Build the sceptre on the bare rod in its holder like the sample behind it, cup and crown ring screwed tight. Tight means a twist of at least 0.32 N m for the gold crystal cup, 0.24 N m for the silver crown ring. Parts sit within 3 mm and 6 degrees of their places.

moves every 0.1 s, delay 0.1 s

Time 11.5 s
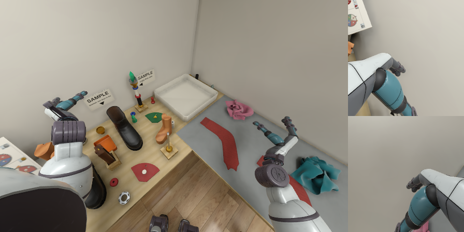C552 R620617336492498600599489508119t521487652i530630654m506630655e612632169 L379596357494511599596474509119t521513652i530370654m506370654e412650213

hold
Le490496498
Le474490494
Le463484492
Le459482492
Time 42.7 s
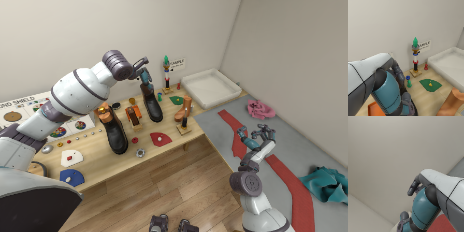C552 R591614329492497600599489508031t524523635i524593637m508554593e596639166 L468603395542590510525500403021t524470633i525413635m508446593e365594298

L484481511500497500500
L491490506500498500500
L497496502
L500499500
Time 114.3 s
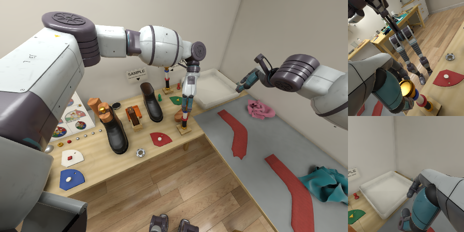C552 R584594375463587533561497579019t524531633i525585635m509555593e664555249 L519617366500600498516502599044t521475653i534411655m509412654e431533351

L500500500501520503500
hold
hold
Lt502483497
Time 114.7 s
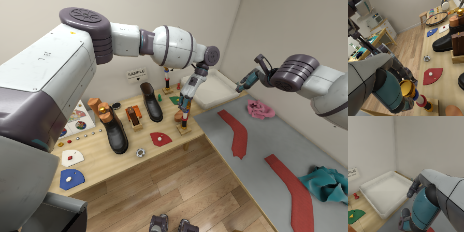C552 R584594375463587532561497579019t524531633i525585635m509555593e664555249 L519617366498600499552502586044t521475653i534410655m509412654e440532352

hold
hold
Lt501489499i499506499m500505499
L500501500500498500500t500497500i500501500m500501500
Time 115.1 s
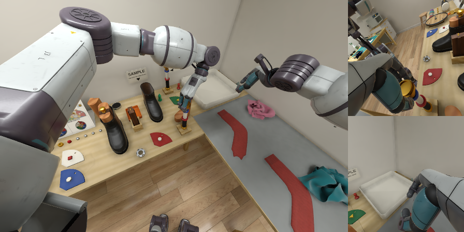C552 R584594375463587533561497579019t524531633i525585635m509555593e664555249 L519617366497600499552502586044t521475653i534410655m509412654e440531352

L500501500500497500500t500501500i500499500m500499500
L500501500500494500500
L500501500500483500500i500499500m500499500e489501500
L500501500500470499500t501500500i500499500m500499500
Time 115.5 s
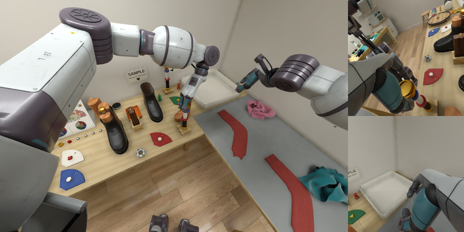C552 R584594375463587533561497579019t524531633i525585635m509555593e664555249 L519617366497600499548502588048t520478653i534409655m509410655e440532352

L500501500500456499500t500503500i500496500m500496500e465505496
L499499501501446499500t501505500i500495500m500494500e453503492
L499499501501440498500t501503500e444500489
L499501500500439497500t501500500e438499485
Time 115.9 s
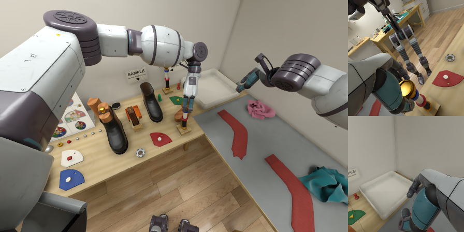C552 R584594375463587533561497579019t524531633i525585635m509555593e664554249 L519617366497600499493501600054t521480653i534405655m509406655e428533350

L499500500500439497500e438494482
L500498501500441497500e443486479
L500498501500447497500t500499500i500501500
L500499500501454497500e466474483
